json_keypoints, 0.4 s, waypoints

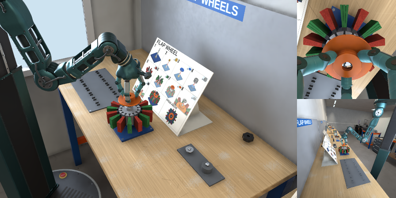R 424 162 163, 0 -1 -100, -68 -73 0, 39, tips 0 -26 152, 25 14 152, -24 14 152. Base. Camera 833 -650 765, -31 77 -56, 93 37 0
{"arm": {"points": [423.4, 163.0, 283.3, 443.9, 183.7, 163.2, 403.8, 140.6, 163.3], "thumb": [0.0, -26.4, 152.0], "index": [24.8, 14.3, 151.8], "middle": [-24.4, 14.1, 151.6]}, "base": [0.0, 0.0, 0.000]}

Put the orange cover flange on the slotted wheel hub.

{"arm": {"points": [416.3, 170.5, 283.1, 431.4, 186.3, 163.0, 401.9, 153.0, 163.1], "thumb": [0.0, -10.1, 145.7], "index": [4.9, 3.0, 142.6], "middle": [-5.5, 2.7, 142.6]}, "base": [0.0, -0.1, 0.000]}
